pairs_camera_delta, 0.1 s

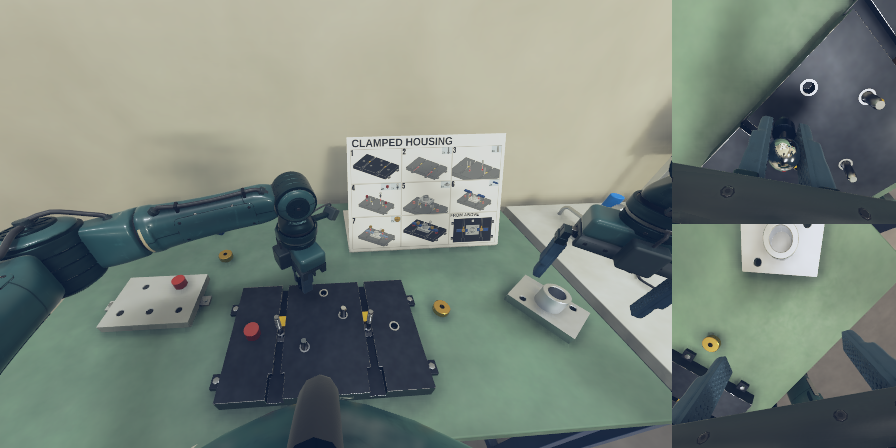R 380 95 379, 0 76 65, 81 38 -44, 110. L -68 118 518, -1 77 64, 56 53 -63, 24. Base. Head -3 40. Camera 503, 0 -77 -64

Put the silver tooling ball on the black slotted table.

R: position x=+0 y=+0 z=+0 | L: position x=+34 y=+1 z=+6 rotation rx=+0.0 ry=+0.7 rz=-0.1 grip=-23 | base forward=+0 left=+0 turn_left=+0.0
